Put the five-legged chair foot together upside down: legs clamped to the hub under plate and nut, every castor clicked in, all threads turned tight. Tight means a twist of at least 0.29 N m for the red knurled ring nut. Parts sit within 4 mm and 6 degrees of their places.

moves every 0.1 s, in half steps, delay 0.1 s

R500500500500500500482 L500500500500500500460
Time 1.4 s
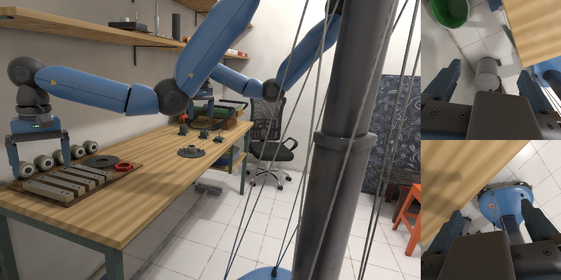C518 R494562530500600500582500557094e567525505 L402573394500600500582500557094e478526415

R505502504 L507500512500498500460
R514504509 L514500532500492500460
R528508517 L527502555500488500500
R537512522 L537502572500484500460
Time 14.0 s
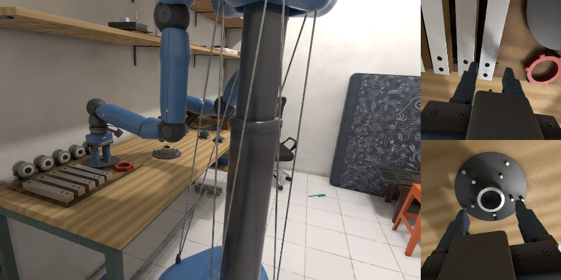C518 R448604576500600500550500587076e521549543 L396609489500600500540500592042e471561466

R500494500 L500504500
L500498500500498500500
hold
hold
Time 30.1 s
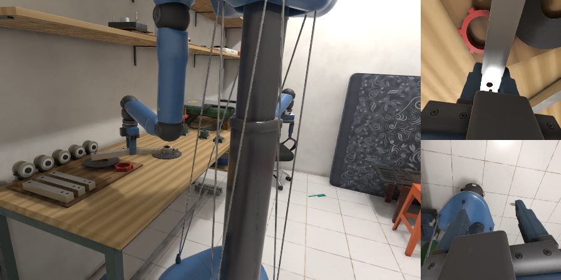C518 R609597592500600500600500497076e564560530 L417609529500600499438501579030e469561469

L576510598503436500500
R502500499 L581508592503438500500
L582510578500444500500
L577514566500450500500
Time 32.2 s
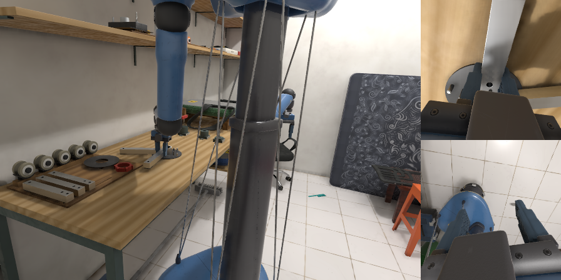C518 R609597592500600500600500497076e564560530 L444621558500600499402500521030e466559481

L502508499
L502508499
L500506500
hold
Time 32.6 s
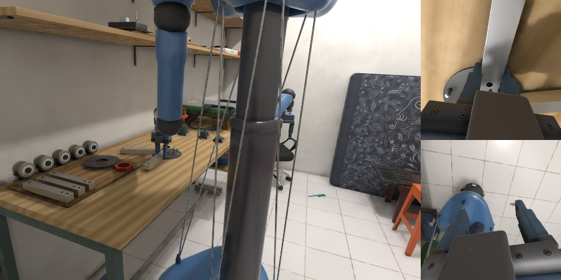C518 R609597592500600500600500497076e564560530 L444624558500600499402500521030e466559482

hold
L499500498500500500512
hold
L502500499
hold
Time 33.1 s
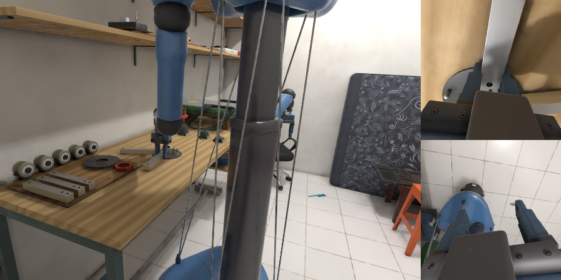C518 R609597592500600500600500497076e564560530 L444624558500600500402500521030e466559482

hold
hold
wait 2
L500478500
L499452498
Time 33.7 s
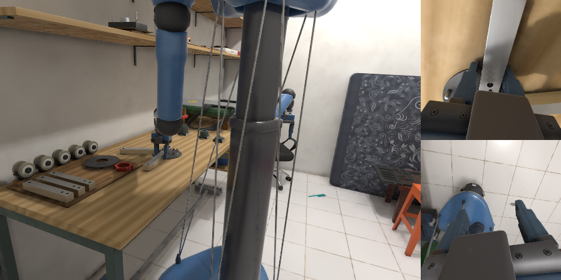C518 R609597592500600500600500497076e564560530 L444624558500600499402500521042e466559482

L495432494500502500500
L489426483500508500500
L472444453500526500500
L452468423499542498500
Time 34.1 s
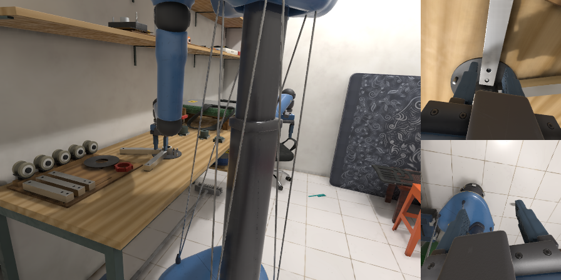C518 R609597592500600500600500497076e564560530 L443611556500600500403500523042e466559480

L441486406497550500500
L439496400498554501500
L436502397500556500500
L436502397500556500500
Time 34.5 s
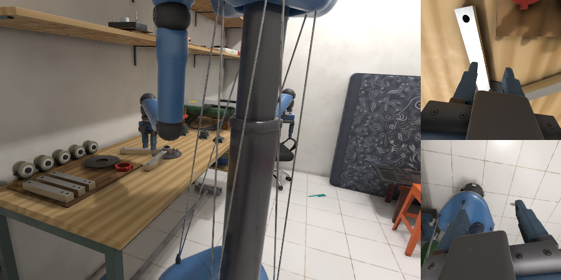C518 R609597592500600500600500497076e564560530 L431606537500600500417500556042e469561468

L437502399498556501500
L437502399498556501500
L436502397498556501500
L435502398498556501500
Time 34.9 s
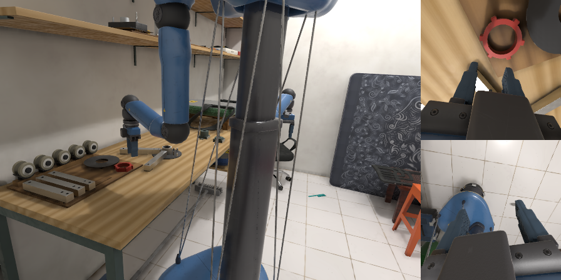C518 R609597592500600500600500497076e564560530 L417607515500600500448500585042e476560462

L436504397498556501500
L436504397498556501500
L435502398497556500500
L436502400497556500500
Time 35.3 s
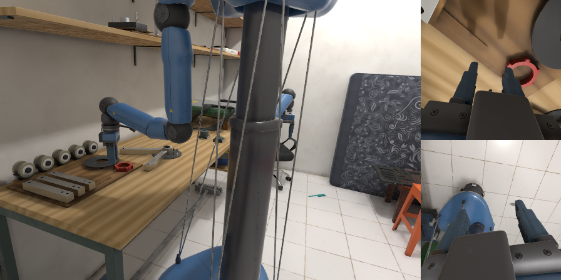C518 R609597592500600500600500497076e564560530 L403607493500600501488499599042e477560464

L440502405498552501500
L446504415498546501500
L461512436498534501500
L475516461498522501500
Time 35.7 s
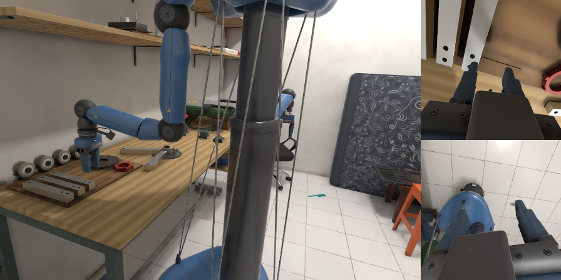C518 R609597592500600500600500497076e564560530 L390608472500600501526499596042e469561467

L488512482
hold
hold
hold
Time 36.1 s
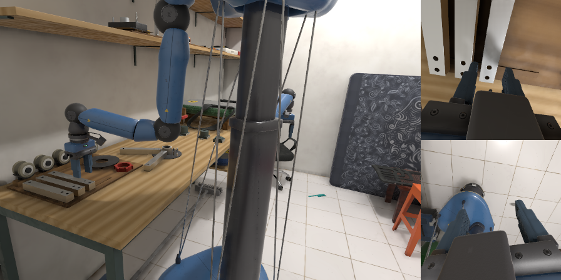C518 R609597592500600500600500497076e564560530 L387610467500600500536500593042e467561466

L500516500
L498532501
L498540501
L500538500
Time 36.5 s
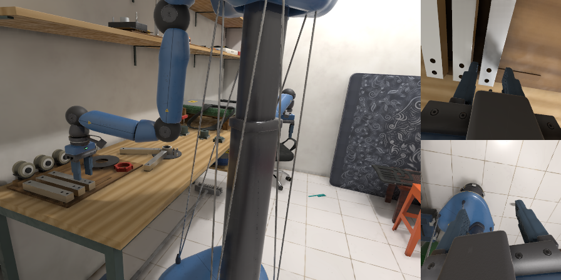C518 R609597592500600500600500497076e564560530 L387614467500600500535500594042e467561466

L500534500
L500530500
L500516500
hold
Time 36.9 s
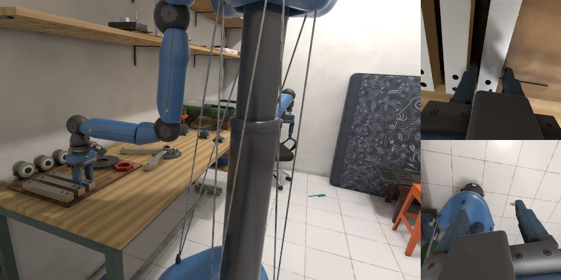C518 R609597592500600500600500497076e564560530 L387621467500600500535500594042e467561466

hold
L500500500500500500460
L500500500499500498460
L500500500500500500460
hold
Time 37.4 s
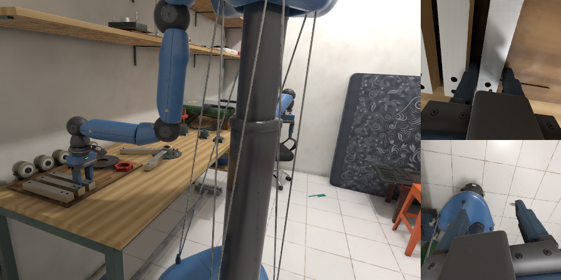C518 R609597592500600500600500497076e564560530 L387622467500600500535500594042e467561466

hold
L500498500500502500470
L500496500
L500476500
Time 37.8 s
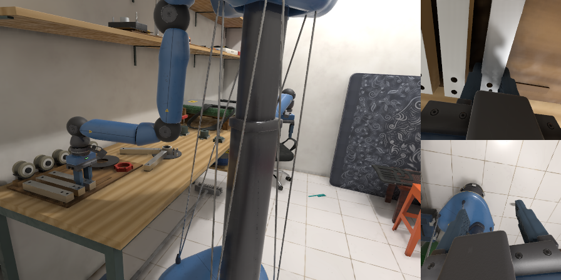C518 R609597592500600500600500497076e564560530 L387622467500600500536500593030e467561466

L500450500
L505428506500506500500
L514420517500516500500
L530438540500536500500
